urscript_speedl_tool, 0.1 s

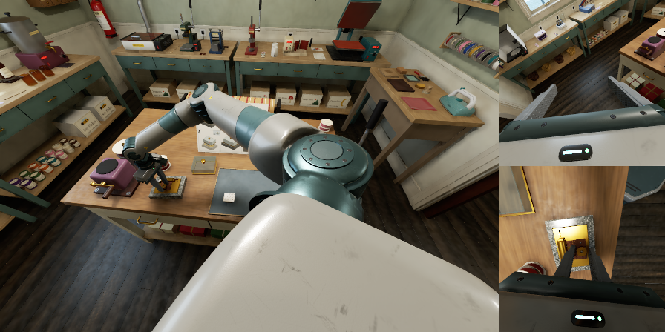R -423 701 438, 0 100 0, -25 0 -97, 34. L -566 213 -327, -71 58 38, 56 16 81, 128. Base. Head -59 51. Camera 769, 0 78 63, 100 0 0

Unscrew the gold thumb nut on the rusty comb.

speedl(in_tool([-0.009, -0.002, 0.007, 0.00, 0.00, 2.11]), a=5) # right
rq_move(189) # right
speedl(in_tool([0.000, 0.000, 0.000, 0.00, 0.00, 0.00]), a=5) # left
rq_move(0) # left
set_base([0.000, 0.000, 0.00])
set_head([0.00, 0.00])
